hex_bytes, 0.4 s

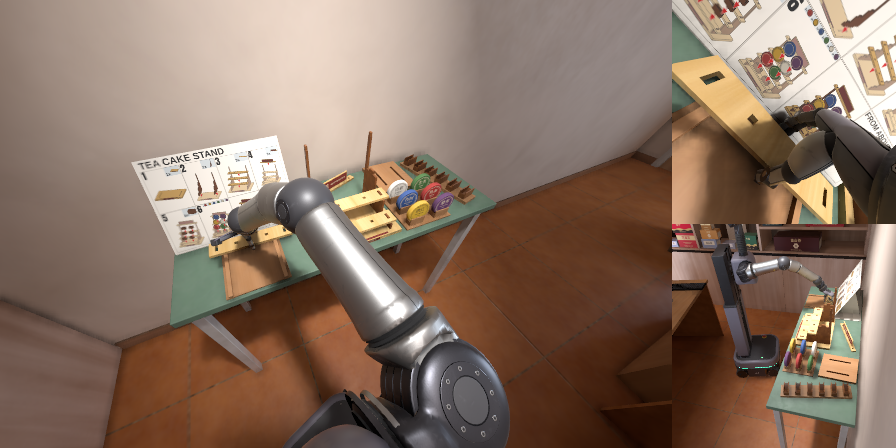R -287 586 485, 0 100 0, -37 0 93, 63, tips 13 1 105, 20 77 105, 6 77 105, -8 34 56. Base. Head -39 47. Camera 610, 0 73 69, 100 0 0

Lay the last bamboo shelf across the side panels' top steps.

7F08078028008008003F17FF8298008017D48008017DB801800800800800800800800800
